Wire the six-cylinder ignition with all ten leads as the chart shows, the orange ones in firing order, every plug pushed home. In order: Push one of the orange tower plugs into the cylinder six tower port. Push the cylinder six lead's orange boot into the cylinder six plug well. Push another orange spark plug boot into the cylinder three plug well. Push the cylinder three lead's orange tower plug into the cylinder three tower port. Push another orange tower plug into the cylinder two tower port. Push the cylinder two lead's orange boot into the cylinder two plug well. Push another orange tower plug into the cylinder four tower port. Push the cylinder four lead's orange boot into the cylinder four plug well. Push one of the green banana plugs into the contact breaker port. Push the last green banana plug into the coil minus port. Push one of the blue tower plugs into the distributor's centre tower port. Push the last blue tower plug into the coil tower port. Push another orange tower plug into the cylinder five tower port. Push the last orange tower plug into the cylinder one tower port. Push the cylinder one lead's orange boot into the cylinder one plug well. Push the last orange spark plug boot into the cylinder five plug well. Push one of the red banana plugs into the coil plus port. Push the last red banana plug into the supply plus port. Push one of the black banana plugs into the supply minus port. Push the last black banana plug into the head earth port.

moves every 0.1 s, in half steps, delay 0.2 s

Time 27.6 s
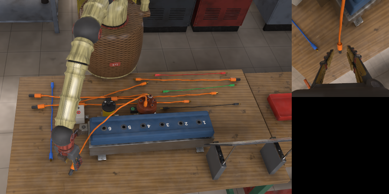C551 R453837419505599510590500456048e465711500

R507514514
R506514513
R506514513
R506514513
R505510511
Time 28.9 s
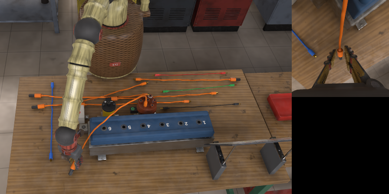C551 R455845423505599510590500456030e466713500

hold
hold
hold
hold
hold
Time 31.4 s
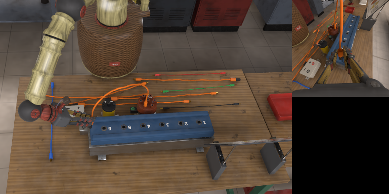C551 R471794450573559535547495412021e450692509

R538528521
R528518515
R519508511
R513506509
hold
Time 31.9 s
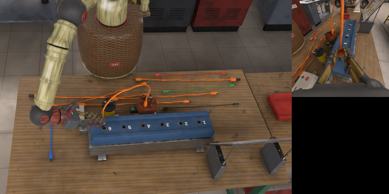C551 R481803456579551534541498409021e451697508

hold
hold
R502498504499502498500
R503502505
R503506505
R503506505502500499500
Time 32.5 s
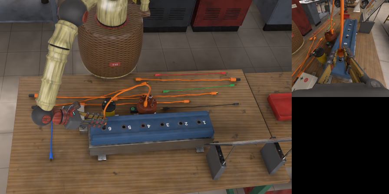C551 R482804456579551533540498408021e452697507

R504506504
R504506504
R503504505
R502502504
R502502504
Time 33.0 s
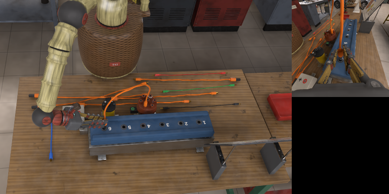C551 R482806457580550533540498408021e452699507

R502502504
R502504504
R501506502
R502510504
R504512504
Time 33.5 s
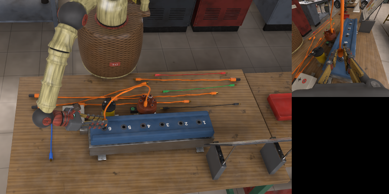C551 R482808457580550533540498408021e451700507

R504508503
R504508503
R504510503
R504512503
R504514503
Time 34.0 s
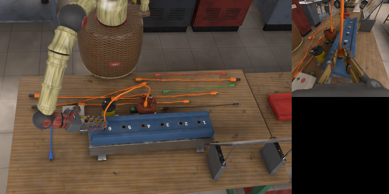C551 R482811457580550534540498408021e451703506

R504514504
R504516504
R504518504
R504522504
R506524504
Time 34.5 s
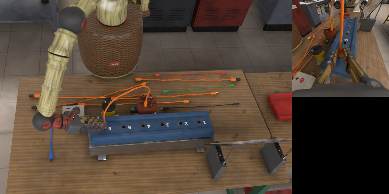C551 R482813457580549534540498408021e451706505

R504520504
R504518504
R505518506
R505522506
R505528506
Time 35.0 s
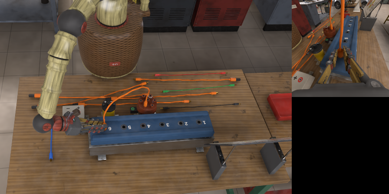C551 R482816456581548534540498408021e451709505

R505532506
R503496501500500500500
R503492501
hold
hold
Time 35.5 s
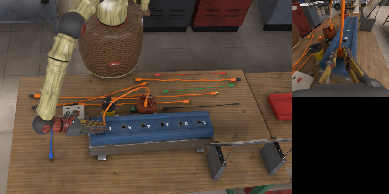C551 R482817456582546534540499408021e450712504

hold
hold
hold
R500490500
R500488500
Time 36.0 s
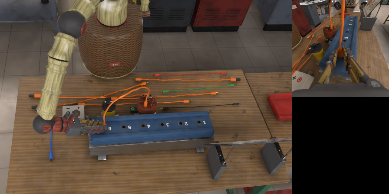C551 R482817456581548534540498408021e450709505

R500486500
hold
R500484500
hold
R500486500
R500488500
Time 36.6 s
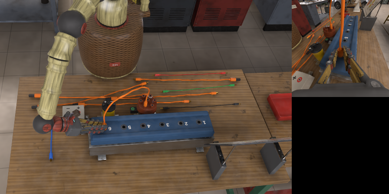C551 R482817456581548534540499408021e450708505

R500492500
R500498500
R500502500
R500506500
R501510502
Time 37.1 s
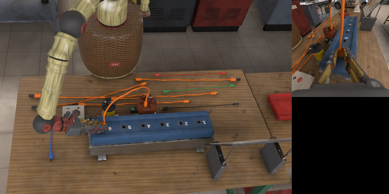C551 R482816456581548534540498408021e450709505

R503514501
R503518501
R503520501
R503498501500500500500
R503498501499500503500
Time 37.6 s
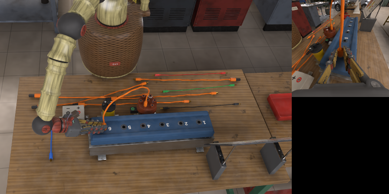C551 R482817456582546535540498408021e450712504

hold
hold
R501498502496502500500
hold
hold
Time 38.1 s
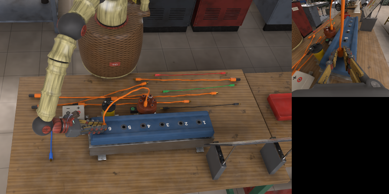C551 R482817456581547536540499409021e450711504

R501498502496502502500
hold
hold
hold
hold
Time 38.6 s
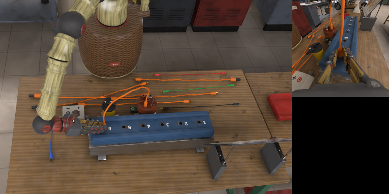C551 R482817456581547534540498408021e450710504

R503498501498500501510
R503498501498500501508
hold
hold
R502500504
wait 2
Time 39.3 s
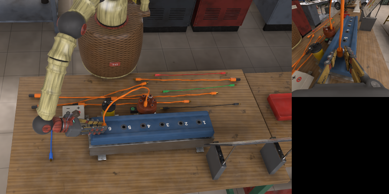C551 R482817456581548534540498408029e450710504

hold
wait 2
R501496502
R496494500
R487488497
R477480494499500503500
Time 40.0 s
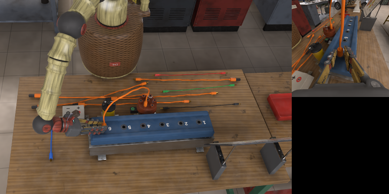C551 R482817456581548534540498408029e450710504

R467470492498500510520
R456454493496502522500
R453440499494502537500
R462424513491502554500
R477412525490502565500
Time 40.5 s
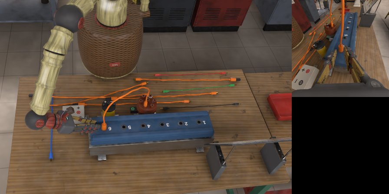C551 R472810453575558532539501408031e448703506

R499406538490502570500
R519408546491502572500
R531412556490502574500
R537418569491500576500
R535432574491500572500
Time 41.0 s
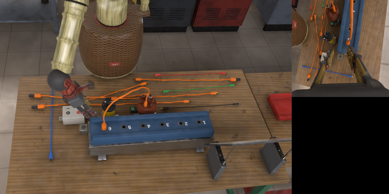C551 R470790461535591524532512406049e465661525

R527450571492502564500
R514470558495502552500
R503488541497500535500
R496498522500500518500
R495500512502500508500
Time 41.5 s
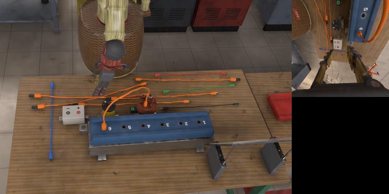C551 R477774479476596514520519404049e488640549

R498498505501500502500
hold
hold
R499496503
hold
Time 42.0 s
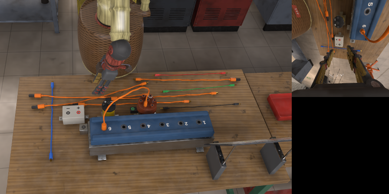C551 R476774481467594514518521404049e491640551

R496498502
hold
R496498502
hold
hold
B499501500
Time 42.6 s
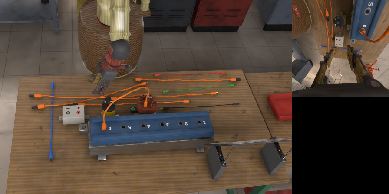C551 R476774481467594514518521404049e490640550

B495504500
B487510500
B478517500
B471523500
B465528500
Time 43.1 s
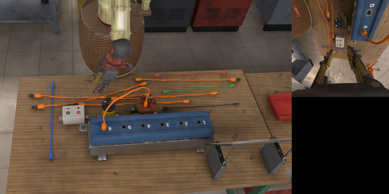C551 R477775484468594514518521404049e492639554

B460531500
B458533500
B458533500
B460532500
B464529500
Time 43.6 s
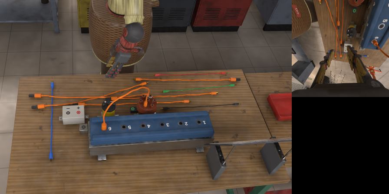C551 R490774509467594514518521404049e503639576

B470524500
B478518500
B486511500
hold
hold
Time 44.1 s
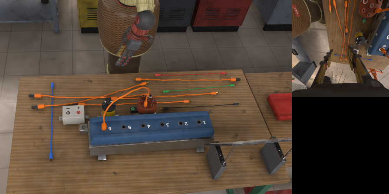C551 R500774527467594514518520404049e514640595

hold
hold
hold
R499496507
R499504503e501512488
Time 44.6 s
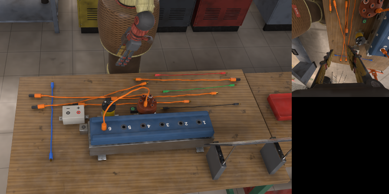C551 R500775527468594514518521404049e515640597

R497514499e501524488
R497526499e501534493
R498536501e501542493
R499544503e502548490
R500548504e501550488
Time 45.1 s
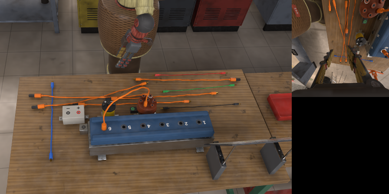C551 R500779527467594514518521404049e515643596

R499546503e501548488
R499536503e500544491
R498534501e501542493
R497534504e501542493
R497534504e501542493
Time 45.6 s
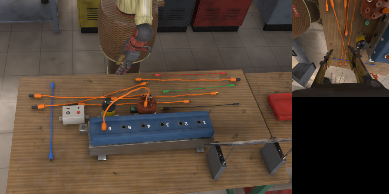C551 R500792527467594514518521404049e515655596

R499536503e501544493
R498538501e502546490
R498536501e501544493
R499536503e501544493
R499534503e502542495
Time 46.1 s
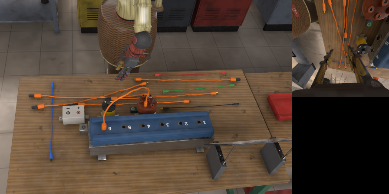C551 R500802528467594514518521404049e515666596

R499534503e501542493
R498532501e501542493
R499536503e501542493
R499534503e501542493
R499534503e501542493
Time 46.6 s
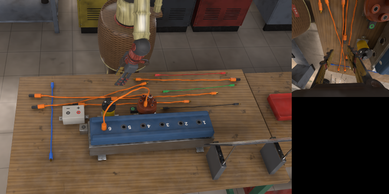C551 R500813527467594514518521404049e515676596

R498532501e501542493
R499528503e500540496
R499518503e501532497
R499506503e501520497
Re499510494
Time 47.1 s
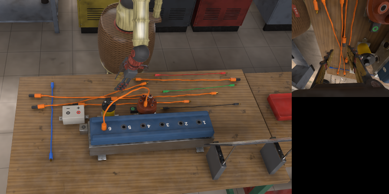C551 R500822528467593514518521404049e515687596

R498498501
hold
hold
R499504503
R499512503
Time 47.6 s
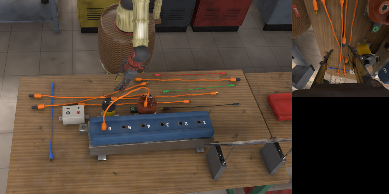C551 R500823528467594514518521404049e515688597

R501524502
R501534502
R499544503
R499550503
R499550503
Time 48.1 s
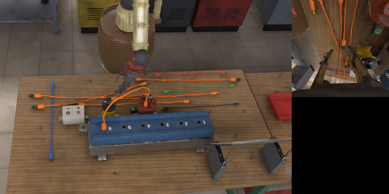C551 R500829528467593514518521404049e515691594

R499550503
R499544503
R499536503
R500526500
R499516503
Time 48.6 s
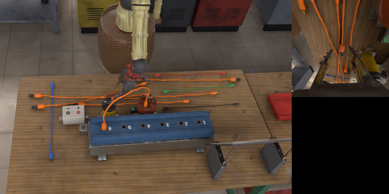C551 R500843528467593514518521404049e516698586

R499506503
hold
hold
R498498501500500500481
R496498502500502500500
R492500502499506498500
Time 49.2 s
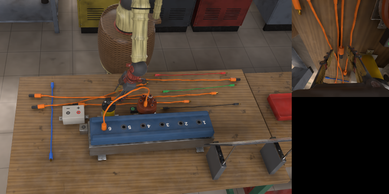C551 R500847528467594514518521404049e516700584

R491502500499506498500
R492504502500504500500
R495506503500502500500
R498506501
R498506501
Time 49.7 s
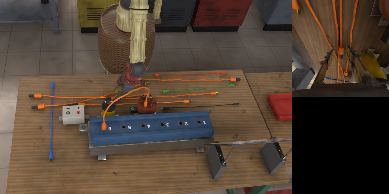C551 R499848528468594515515521403042e515701583

R498508501
R499508503
R499508503
R499508503
R499508503
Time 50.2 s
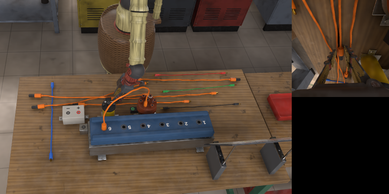C551 R498851527469594515515521403030e515703582

R499508503
R499508503
R500496504
hold
hold
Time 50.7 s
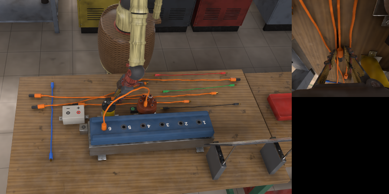C551 R499853527469594515515520403030e515704581

hold
hold
hold
R499498503
R499500503500502500470
hold
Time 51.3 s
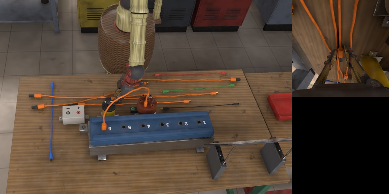C551 R499852528469594515515521403030e515704581

R499500503500500500500
hold
R499498503
hold
hold
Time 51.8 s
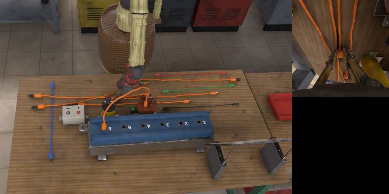C551 R499853528469594515514520403022e515704581

hold
hold
hold
R498490501
R498478501
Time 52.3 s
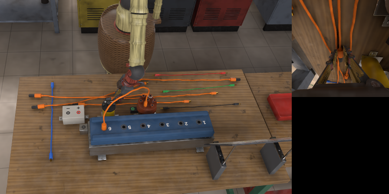C551 R499853528469594515514521403021e515704581

R500462500498500496500
R503446496498502492500
R504426487496506484500
R506408477495510476500
R504392469493514463500
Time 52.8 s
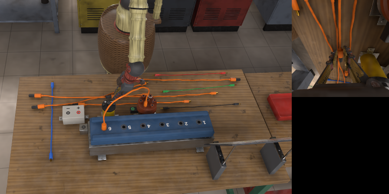C551 R499847527470594515514519403021e514699585

R503382461490518454500
R500376451487518448500
R502378445486518446500
R509384437488520445500
R521394431488520445500
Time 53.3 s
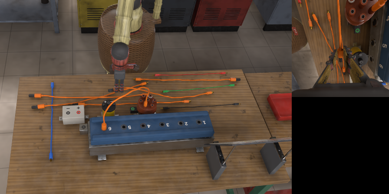C551 R501817518507599508506507400021e504687598

R542414423486520446500
R562436418486520445500
R581464417486520445500
R593490417486520445500
R604512426486520445500
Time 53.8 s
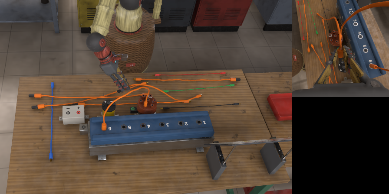C551 R510792498554584492488498401021e495687596

R606526431485520447500
R600536441486520451500
R590538452488518459500
R575536462491514469500
R561532474494508479500
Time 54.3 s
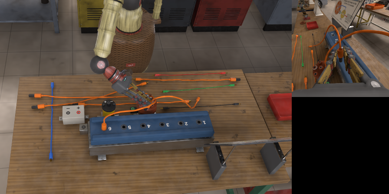C551 R536796478583549473470497405021e495700581

R543526483496504488500
R531520491
R520512495
R514506497
hold
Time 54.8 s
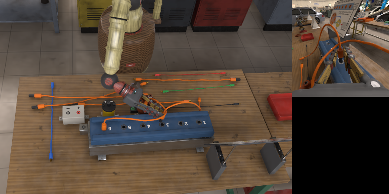C551 R551805471588533465464498407021e499710572

hold
hold
hold
hold
hold
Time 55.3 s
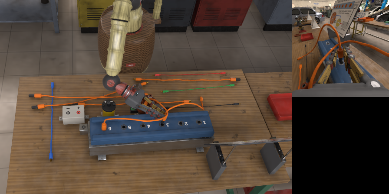C551 R552806470588533465463498407021e500711571

hold
R501500502499502498500
R500504500498502496500
R500506500497500495500
R500506500498500492500
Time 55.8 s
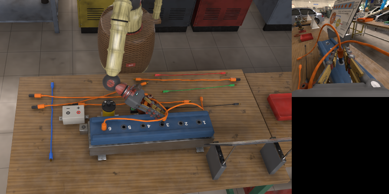C551 R552807470588532464463498407021e500712571

R500506500499500494500
R500504500
R501502502
R502502504
R502504504
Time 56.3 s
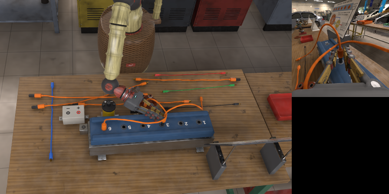C551 R552809469589528464463499407021e499715569

R502508504
R501508502
R501510502
R501508502
R502508504
